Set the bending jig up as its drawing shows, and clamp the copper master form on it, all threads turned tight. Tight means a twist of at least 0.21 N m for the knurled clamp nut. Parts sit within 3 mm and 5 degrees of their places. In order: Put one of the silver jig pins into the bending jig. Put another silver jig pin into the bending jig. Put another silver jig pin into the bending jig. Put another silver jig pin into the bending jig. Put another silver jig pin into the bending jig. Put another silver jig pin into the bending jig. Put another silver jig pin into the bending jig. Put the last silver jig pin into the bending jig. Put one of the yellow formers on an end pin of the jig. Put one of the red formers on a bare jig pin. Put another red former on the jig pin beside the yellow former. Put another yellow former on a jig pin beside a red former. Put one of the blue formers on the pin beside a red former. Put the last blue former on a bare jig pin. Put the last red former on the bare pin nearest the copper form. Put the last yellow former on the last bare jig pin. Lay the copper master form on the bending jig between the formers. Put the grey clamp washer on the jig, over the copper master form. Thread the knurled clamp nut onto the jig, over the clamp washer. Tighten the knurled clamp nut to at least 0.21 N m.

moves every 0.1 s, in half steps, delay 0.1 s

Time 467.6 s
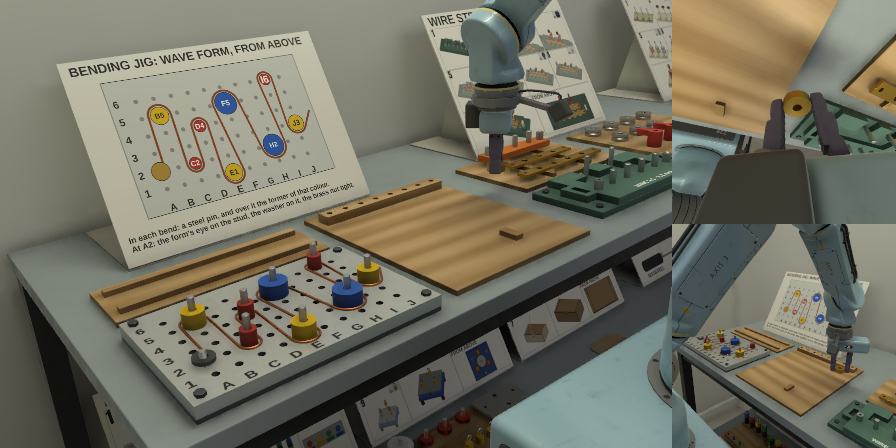C522 R554577488500600500530500596027e592473437

R430500420499490502500
R432500421500490500500
R431500418500490500500
R432500421500490500500
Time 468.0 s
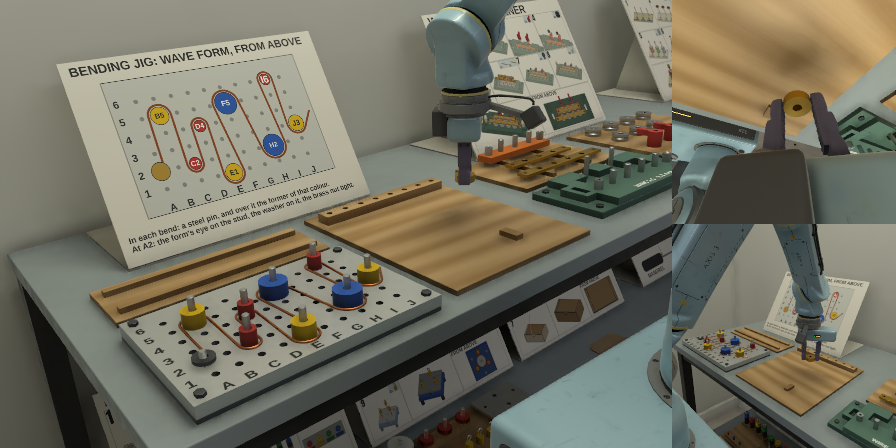C522 R539575471500600500522500598027e584469431

R432498421498490499500
R432500421498490499500
R430500420500490500500e460498487
R430500420500490500500
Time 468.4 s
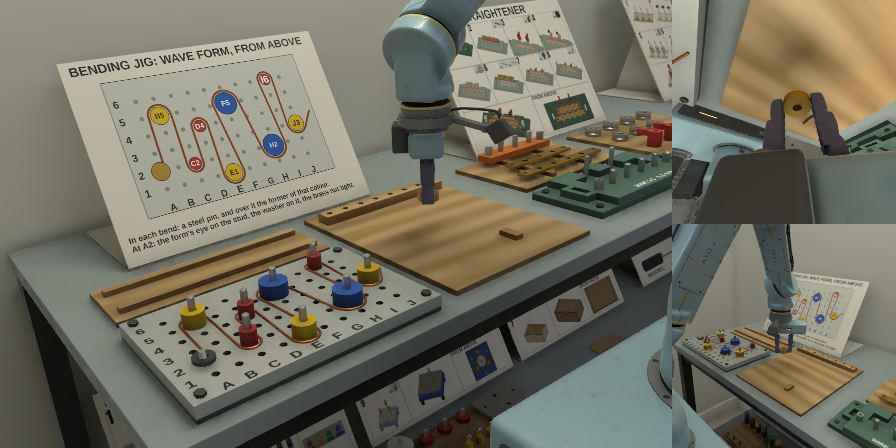C522 R522575451500600500514500599027e574467426

R432500421500490500500
R430500420500490500500
R430500420500490500500
R429500421500490500500
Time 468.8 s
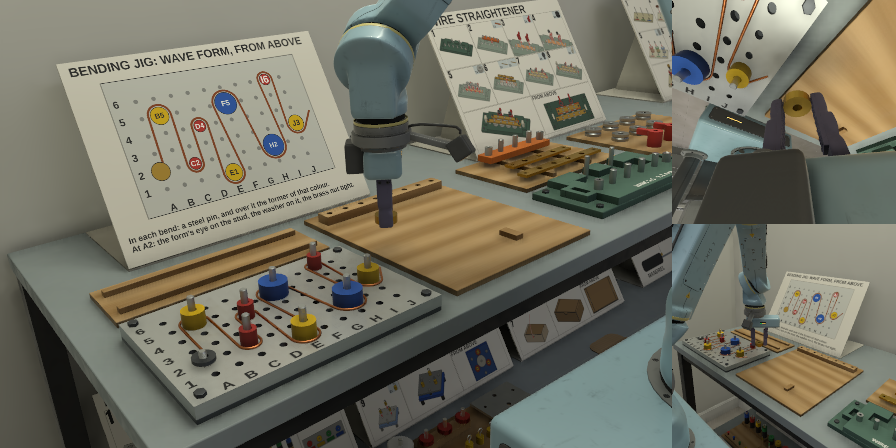C522 R507575433500600500506500600027e564467423

R430500420499490502500
R430500420499490502500
R432500421500490500500
R430500420500488500500
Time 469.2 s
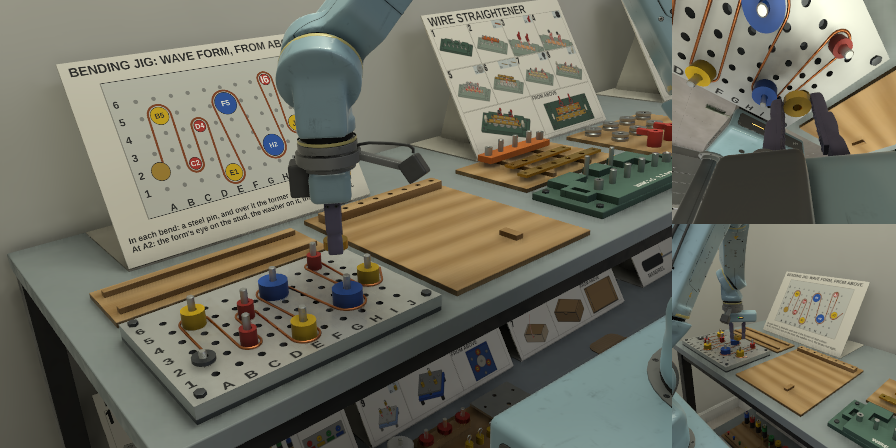C522 R492575416500600500499500600027e552470419

R430500420500488500500
R430500420500490500500e440526482
R430500420500490500500
R431502422500490500500
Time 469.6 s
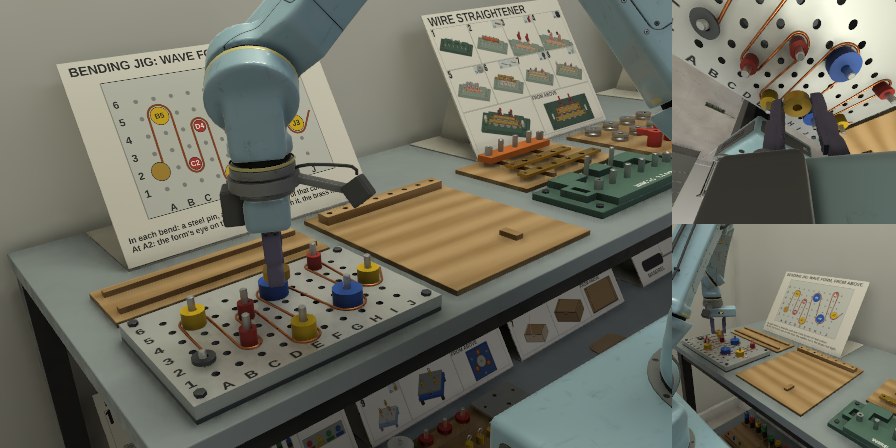C522 R478575400500600500491500600027e539474414

R439510428499492502500
R447520439499492502500
R468524465
R489524486
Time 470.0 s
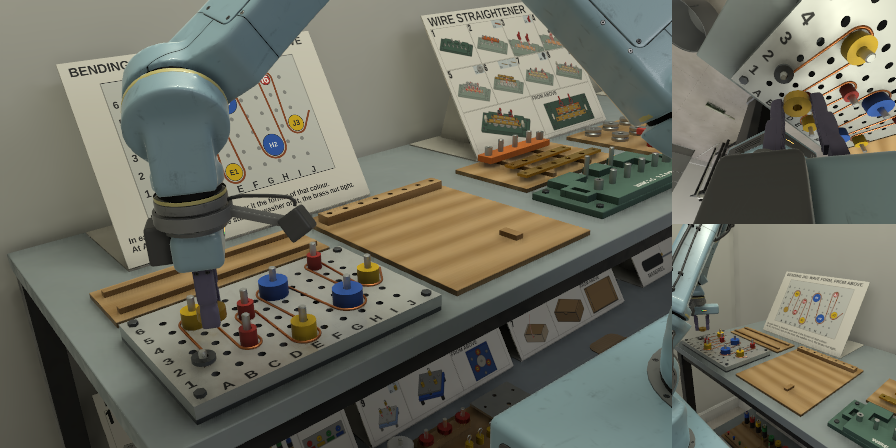C522 R464577384500600500485500599027e526481408

R499514497
R500506500
hold
hold
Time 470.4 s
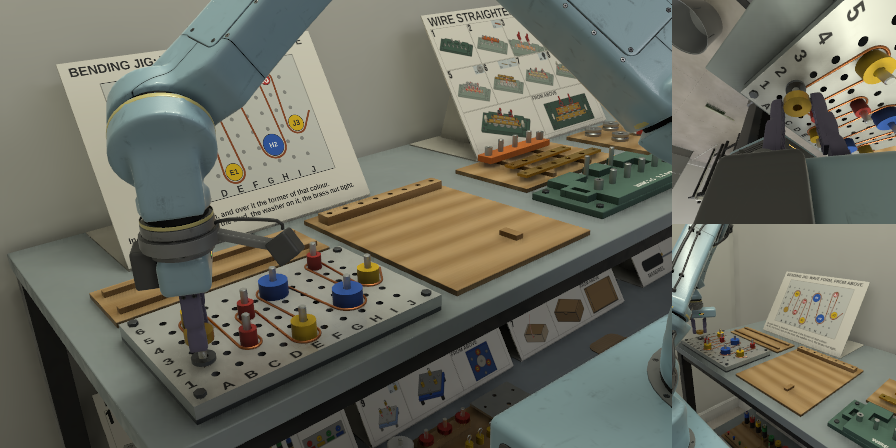C522 R462581380500600500483500599027e523483407

R500500500
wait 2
R500506500
R500512500
R500512500
R500508500
